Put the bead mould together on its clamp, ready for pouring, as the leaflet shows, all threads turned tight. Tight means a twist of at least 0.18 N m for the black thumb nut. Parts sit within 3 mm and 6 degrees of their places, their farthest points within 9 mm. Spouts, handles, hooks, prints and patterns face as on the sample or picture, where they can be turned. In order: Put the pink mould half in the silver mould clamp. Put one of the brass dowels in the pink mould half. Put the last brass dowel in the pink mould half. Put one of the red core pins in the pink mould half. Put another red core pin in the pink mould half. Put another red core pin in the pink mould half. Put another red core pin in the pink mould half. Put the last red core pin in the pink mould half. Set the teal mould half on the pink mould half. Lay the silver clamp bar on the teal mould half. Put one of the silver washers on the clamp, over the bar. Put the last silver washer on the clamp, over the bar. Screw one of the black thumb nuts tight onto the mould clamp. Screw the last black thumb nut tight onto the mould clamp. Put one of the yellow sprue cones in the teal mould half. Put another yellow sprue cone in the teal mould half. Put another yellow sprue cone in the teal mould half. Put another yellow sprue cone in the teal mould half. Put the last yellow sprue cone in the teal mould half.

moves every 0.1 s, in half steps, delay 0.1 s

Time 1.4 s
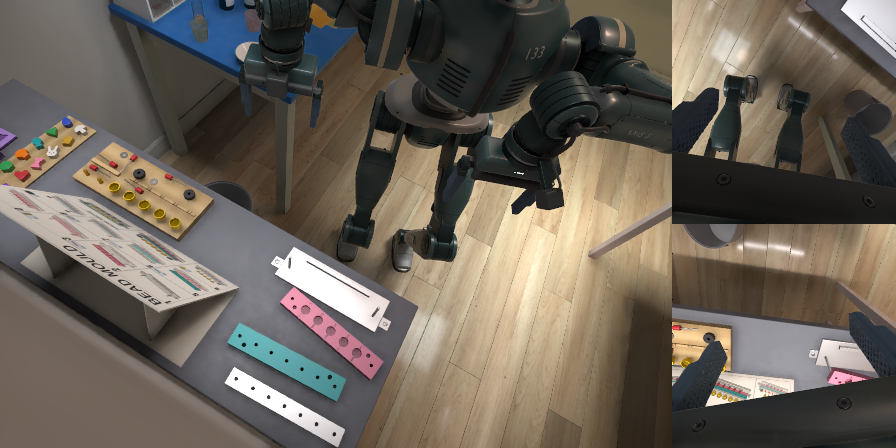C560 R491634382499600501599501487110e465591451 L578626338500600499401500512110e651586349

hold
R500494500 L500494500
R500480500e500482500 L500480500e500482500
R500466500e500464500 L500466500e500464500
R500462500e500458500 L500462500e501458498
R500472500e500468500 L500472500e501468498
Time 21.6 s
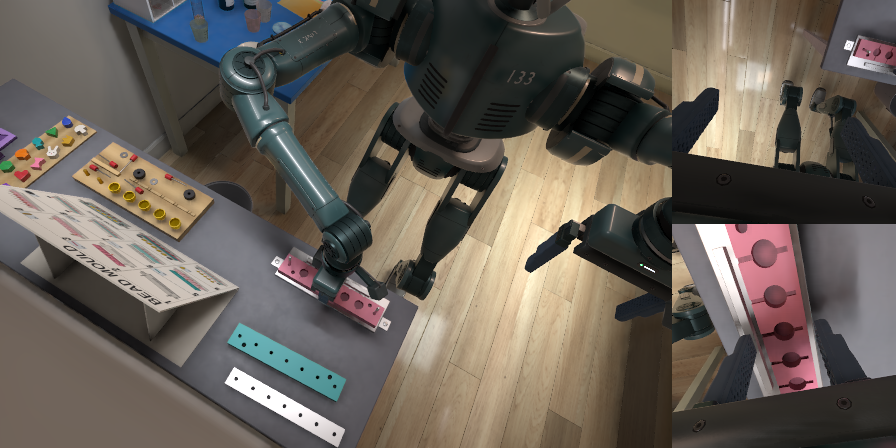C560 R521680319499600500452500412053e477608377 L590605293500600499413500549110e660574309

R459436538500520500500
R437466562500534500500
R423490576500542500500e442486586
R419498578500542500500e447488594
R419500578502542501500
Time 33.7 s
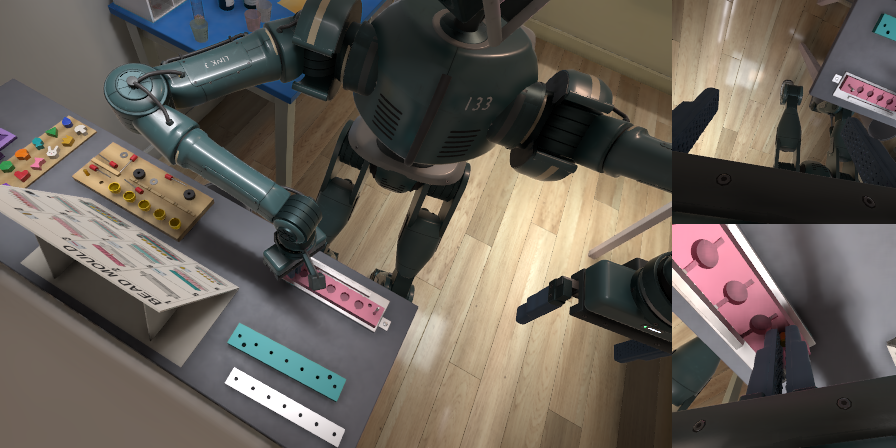C560 R502685327499600500425499434010e439612364 L584605278500600500406500534110e650575305

hold
hold
hold
hold
R500482500e501484498
R497462501
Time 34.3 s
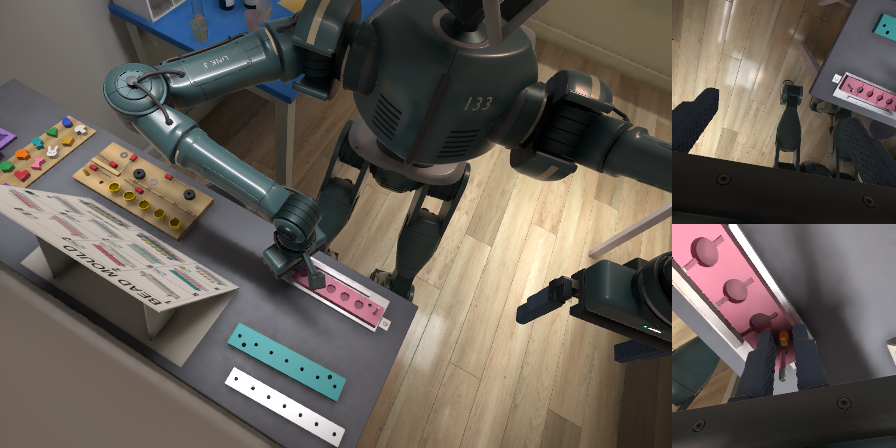C560 R502684327499600500425499434017e439611364 L584604278500600499406500534110e649575305

R477442509500506500500
R454440520501514498500
R422458536502522501500
R392474554503528502500
R391496551502532501500
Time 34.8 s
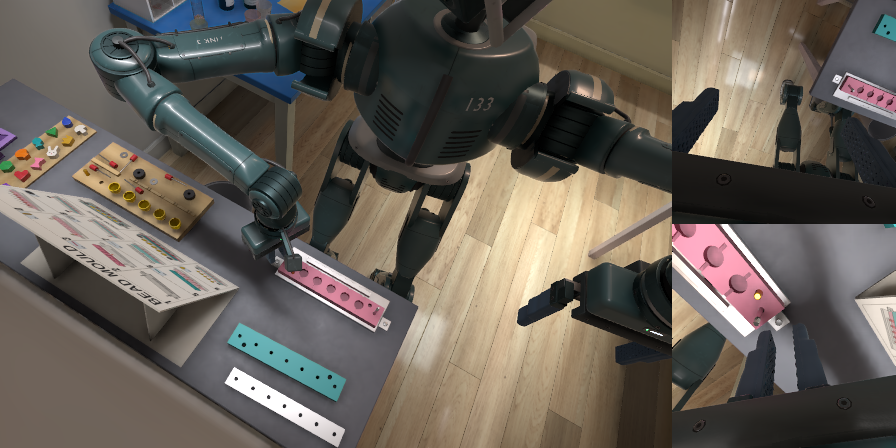C560 R487672333500600499416499445017e431606381 L584604279500600499406500534110e650575305

R394502546502532501500
R396500547502532501500
R394500551502532501500
R393502548502530501500
R393502548501530503500
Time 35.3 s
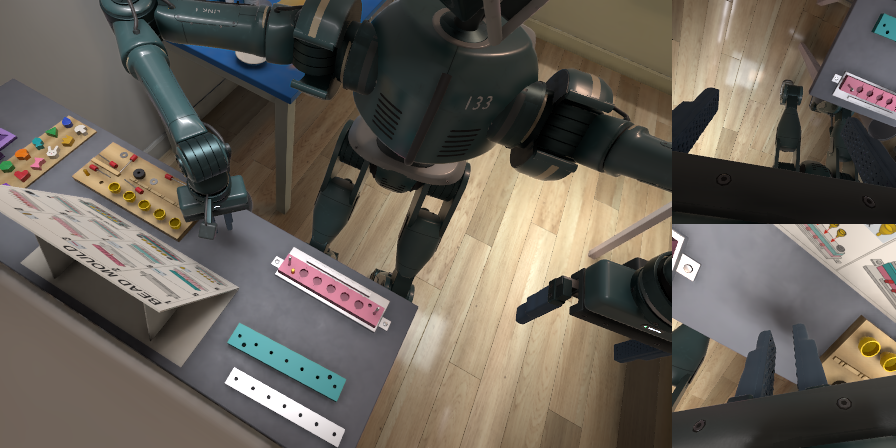C560 R460673345500600500404500471017e428608412 L584605278500600500406500534110e650575305

R396500547499532502500
R395500549500532500500
R395500549500532500500
R396500547502532501500
R396500547502532501500e518506542
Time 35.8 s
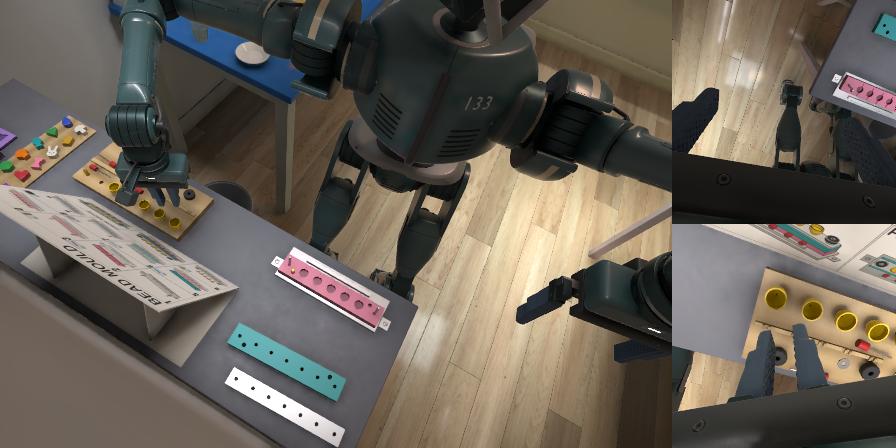C560 R432673357500600500400500500017e432608432 L584605278500600500406500534110e650575305

R396500547500530500500e516508534
R396500547499530502500e513506525
R396498547499532502500e509502515
R396500547502532501500e504500505
R396500547502532501500e499500497
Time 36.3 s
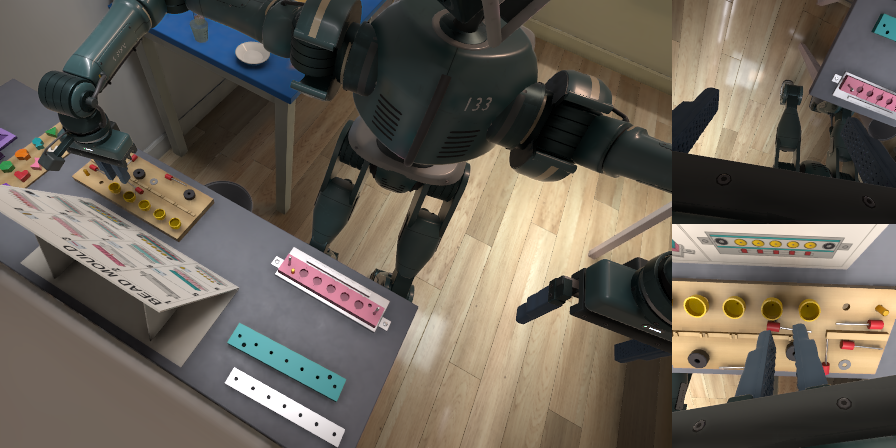C560 R405673370500600501404500528017e435609438 L584604278500600499406500534110e649575305

R400500545499530502500e497500491
R410504540499526502500e494500487
R435512527501518503500
R465520513502510501500
R488516504
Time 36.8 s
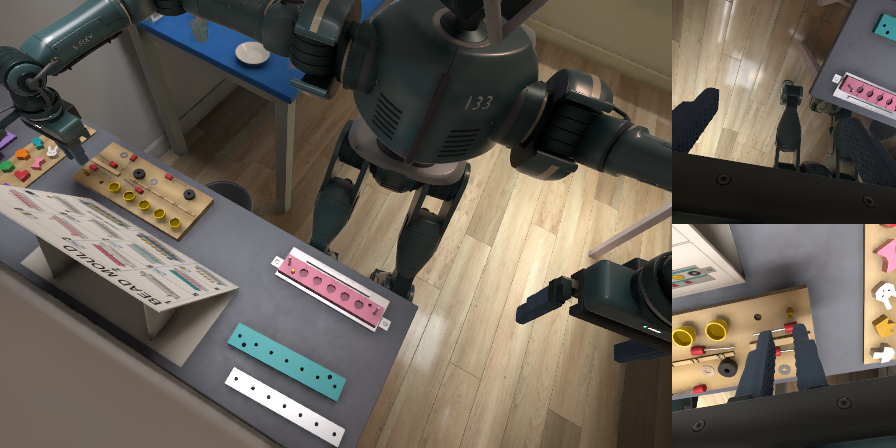C560 R385675378500600501412500547017e433609435 L584605278500600499406500534110e650575305

hold
hold
R500500500
R498502499
R500512500
R500524500
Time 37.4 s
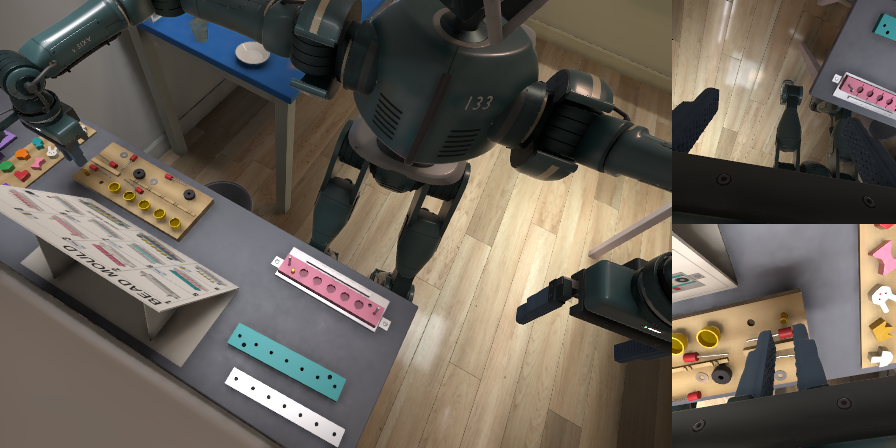C560 R385677378500600501412499547017e433609434 L584605278500600499406500534110e650575305

R500538500500502500500
R500544500
R500540500
R500528500
R500514500
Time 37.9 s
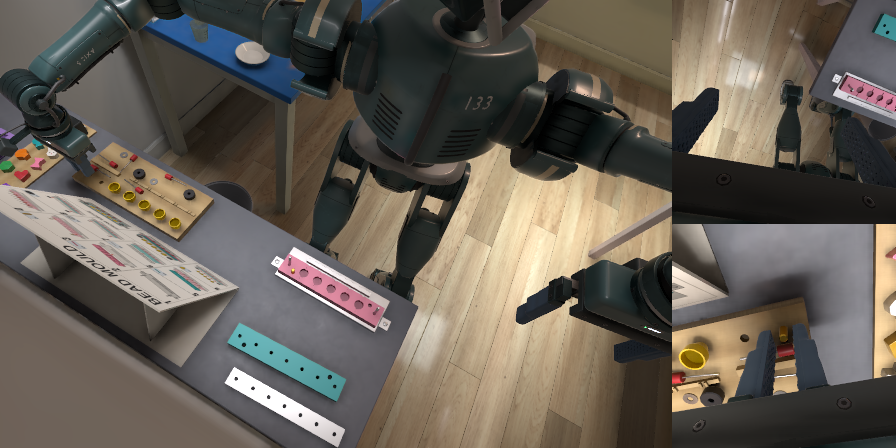C560 R385686378500600501412499548017e432609432 L584605278500600499406500534110e650575305

hold
hold
R500500500499500502483
hold
hold
hold
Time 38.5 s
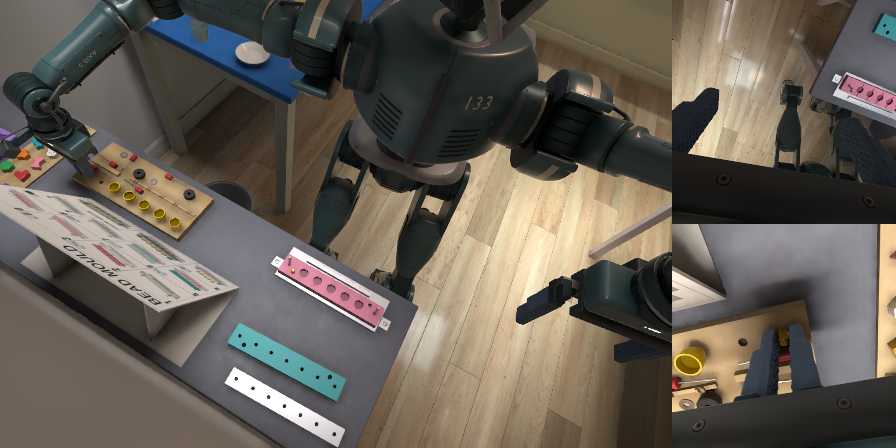C560 R385687378499600500412499548007e433609432 L584605278500600499406500534110e650575305

hold
hold
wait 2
R500482500
R500460500
R501432498
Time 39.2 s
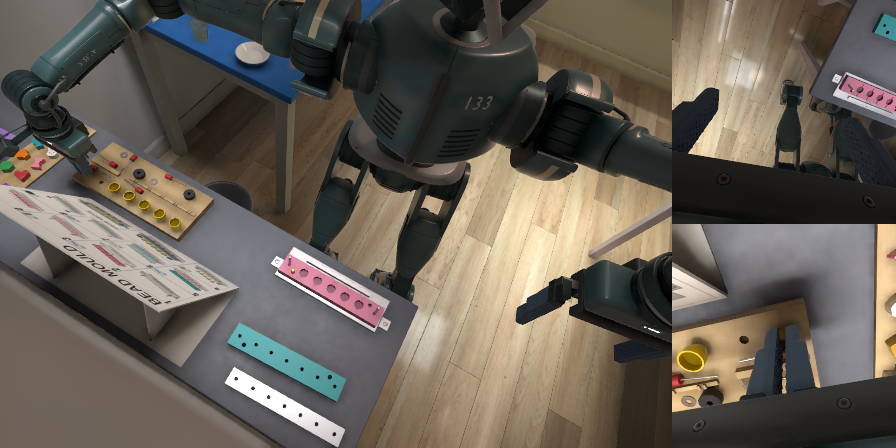C560 R385683378499600500412499548005e433609434 L584605278500600500406500534110e650575305

R510418495501498498500
R542434482501494498500
R575464468501490498500
R596486457500488500500e511508516
R603496454500488500500
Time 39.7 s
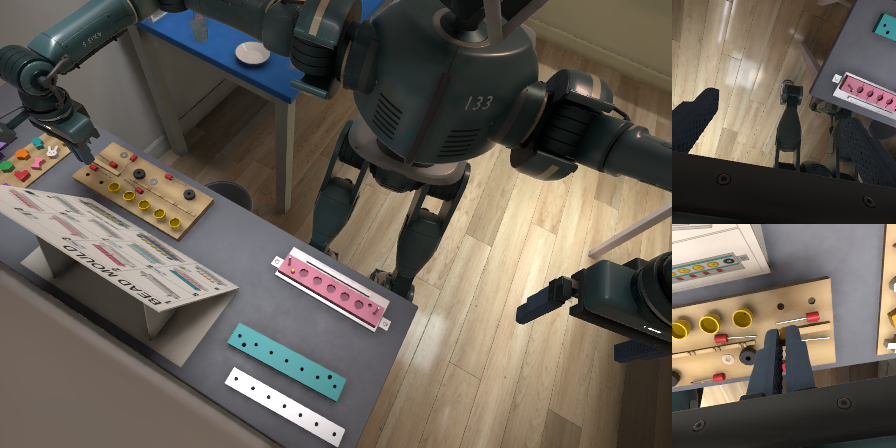C560 R398669373499600501409499542005e435609438 L584605278500600500406500534110e650575305

R604500453501486498500
R603502454501486498500
R603502454499486497500
R605502456498486499500
R604500453500488500500
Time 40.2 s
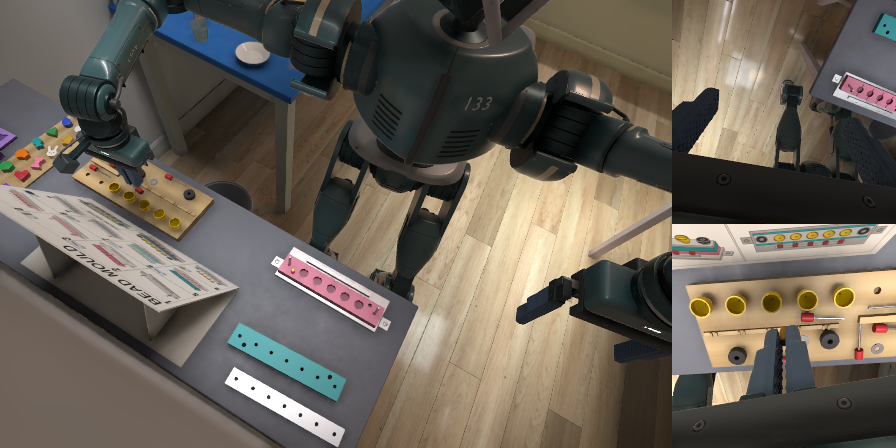C560 R425669361499600500405499531005e434609436 L584605278500600499406500534110e649575305

R604500453501488498500
R603500454501486498500
R603500454498486499500
R603500454498486499500e481492426
R604500453501486498500e482486413 Le502496501
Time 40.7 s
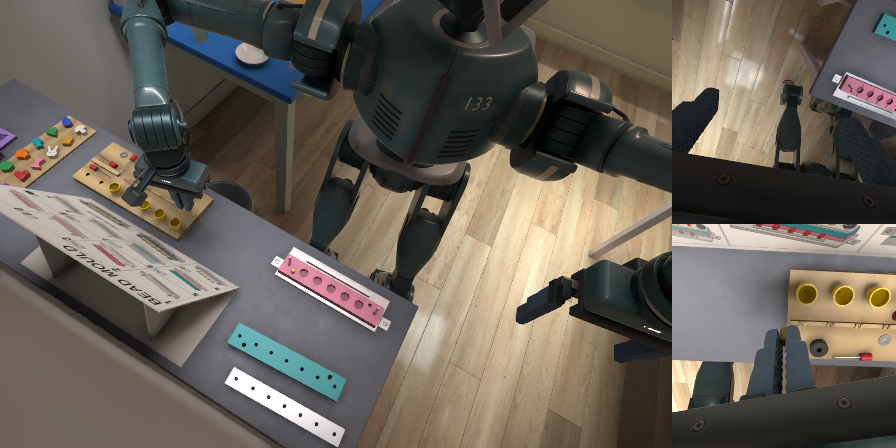C560 R452669349499600500402499519005e429608420 L584604278500600499406500534110e650575305

R604502453501486498500e486484403
R604500453500488500500
R605500456498488499500
R605500456498486499500
R605500456499486497500
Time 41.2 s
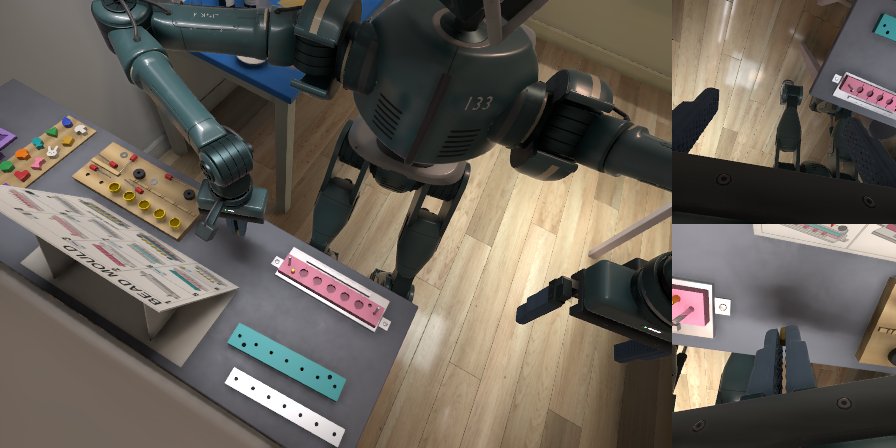C560 R480669338499600500400499507005e428605391 L584604278500600499406500534110e650575305

R604500453501486498500
R604500453500488500500e546494377
R606498454498488499500e556492384
R605498456498486499500e561492394
R605498456499486497500
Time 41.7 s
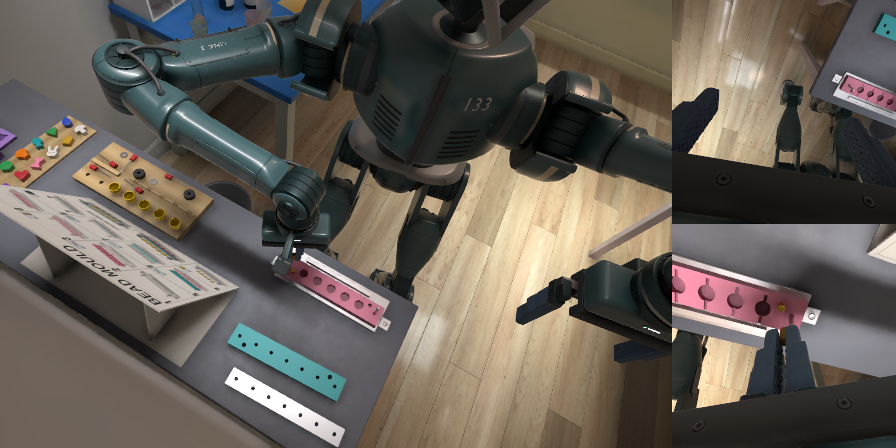C560 R507669326499600500400499495005e441604360 L584605278500600499406500534110e649575305

R603500454500486500500
R605500456500488500500
R604500457498486499500
R601502458499486497500
R583522463499490497500
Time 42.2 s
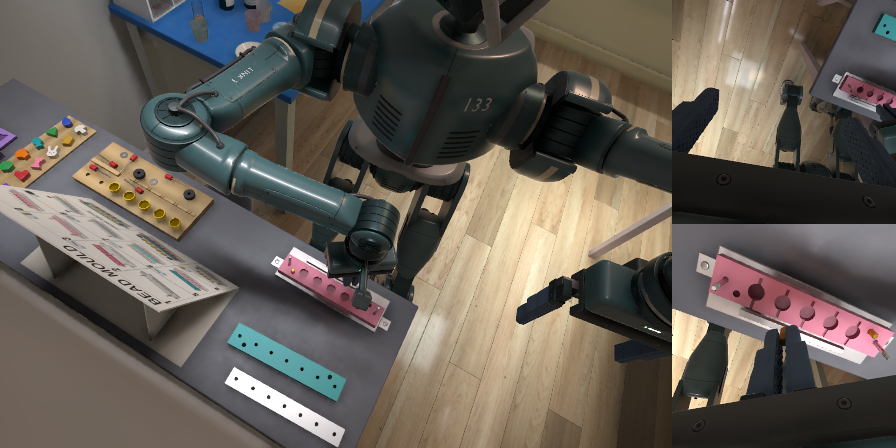C560 R533669315499600500401499483005e463605339 L584604278500600499406500534110e649575305

R561540472498492499500
R530548486
R510540495
R500524500
hold
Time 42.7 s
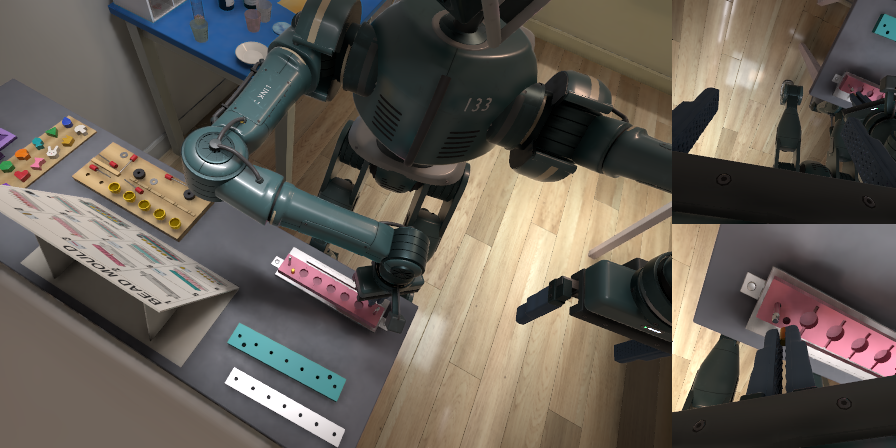C560 R542679311500600499402499479005e472611334 L584605278500600499406500534110e649575305

hold
hold
R498512499
R496524500
R496526500
R498522499
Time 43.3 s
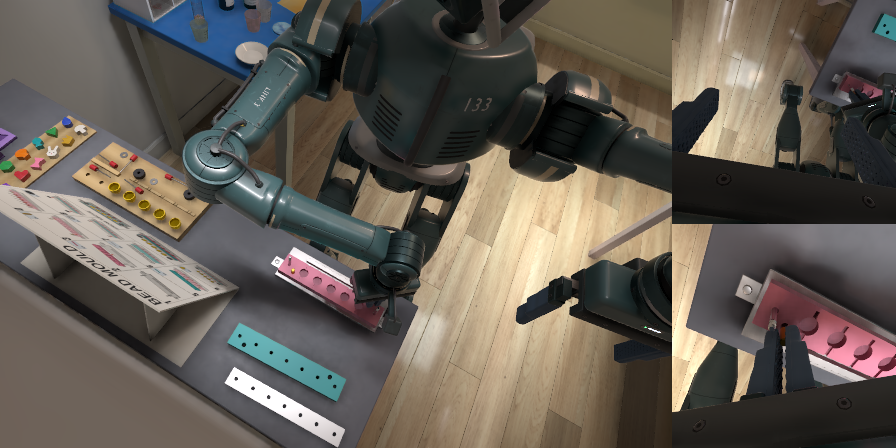C560 R541683311500600499402500479005e471613334 L584605278500600500406500534110e649575305

R500522500
R500526500
R500530500
R500528500
R497530501
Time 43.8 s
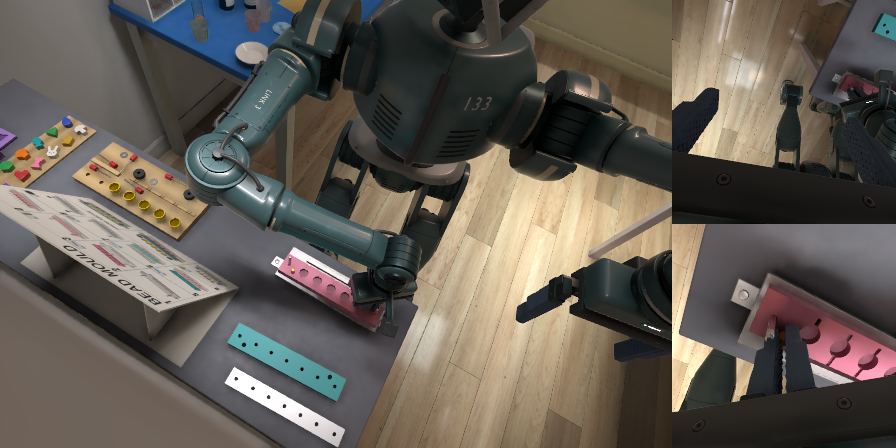C560 R541685311500600499402499480005e472614334 L584604279500600499406500534110e649575305

R497530501502500501500
hold
hold
R499522502
R499514502
R500508500
